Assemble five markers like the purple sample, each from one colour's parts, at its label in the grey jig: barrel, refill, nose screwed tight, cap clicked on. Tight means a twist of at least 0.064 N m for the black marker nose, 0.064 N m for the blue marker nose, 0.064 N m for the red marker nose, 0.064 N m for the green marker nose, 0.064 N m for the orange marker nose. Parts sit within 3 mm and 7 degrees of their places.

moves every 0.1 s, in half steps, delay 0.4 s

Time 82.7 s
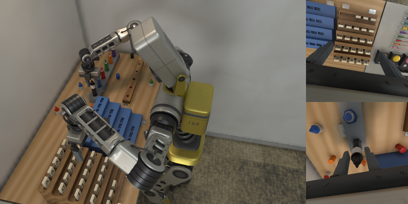C548 R415767516500600500600500495037e480692542 L442706377500600500474500404110e496665331

R500500500500380500500
R500500500500380500500
R500500500500380500500
R500500500500380500500
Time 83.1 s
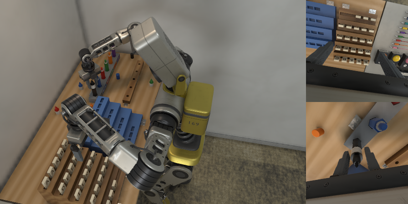C548 R415767516500600500567500575037e480695543 L442706377500600500474500404110e496665331

R500500500500380500500
R500500500500380500500
R500500500500380500500e501504502
R500502500500380500500
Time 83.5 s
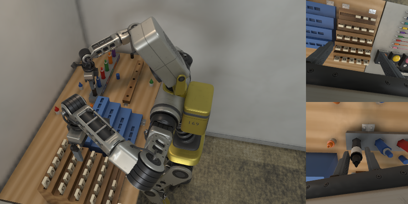C548 R415767516500600500483500599037e480697544 L442706377500600500474500404110e496665331

R500500500500380500500
R500500500499380498500
R500500500499380498500
R500500500500380500500
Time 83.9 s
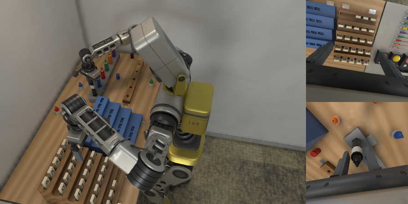C548 R415767516500600500413500549037e481699545 L442706377500600500474500404110e496665331

R500500500500388500483e500500500
R500500500500430500500
hold
R500500500500496500500
